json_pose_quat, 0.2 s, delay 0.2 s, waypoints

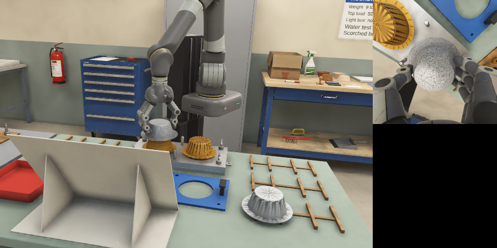R 49 -372 143, 0 0 -100, -48 -88 0, 98, tips 0 -63 176, 30 51 178, 0 59 178, -30 52 178. Base. Camera 824 -1255 549, -55 77 -32, 80 60 4
{"arm": {"position": [0.049, -0.372, 0.143], "rotation": [0.002, 0.969, -0.247, 0.001], "gripper": 0.098, "thumb": [0.000, -0.063, 0.176], "index": [0.030, 0.051, 0.178], "middle": [0.000, 0.059, 0.178], "ring": [-0.030, 0.052, 0.178]}, "base": [0.000, 0.000, 0.000]}

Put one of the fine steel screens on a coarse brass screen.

{"arm": {"position": [0.050, -0.372, 0.128], "rotation": [0.001, 0.969, -0.247, -0.002], "gripper": 0.083, "thumb": [0.000, -0.049, 0.176], "index": [0.030, 0.044, 0.178], "middle": [0.000, 0.047, 0.178], "ring": [-0.030, 0.046, 0.178]}, "base": [0.001, 0.000, 0.000]}
